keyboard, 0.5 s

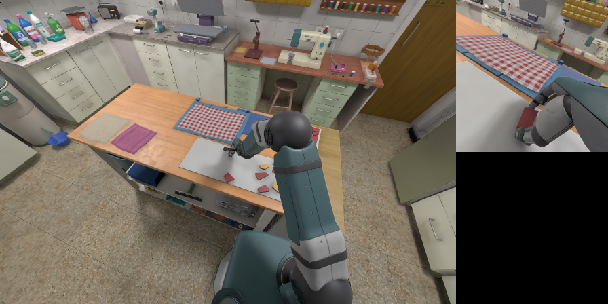R 18 748 569, -37 92 10, 20 -3 98, 24, tips 16 19 124, 16 73 125, 7 43 69. Base. Head 19 53. Camera 772, 0 80 60, 100 0 0

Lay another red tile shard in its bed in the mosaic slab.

> a2 i1 q25 l21 x15
